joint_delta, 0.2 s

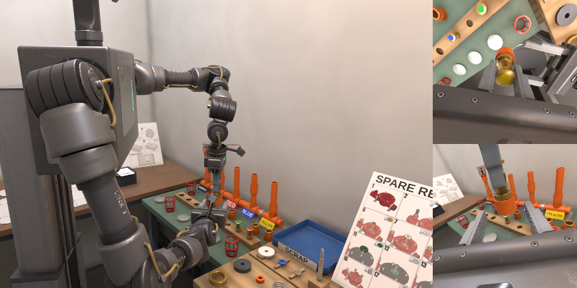R joints 15 12 -66 86 -7 10 -162, 386 157 185, 31 95 1, 95 -31 0, 66. L joints 90 28 -114 124 -70 -13 167, 399 195 235, 0 0 -100, -30 -95 0, 28. Torso joints 902. Base. Camera 268 -837 668, 12 96 -25, 99 -12 1

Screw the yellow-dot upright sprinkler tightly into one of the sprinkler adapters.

R517453493450504497497500 L501499500501499500501472 B500500500
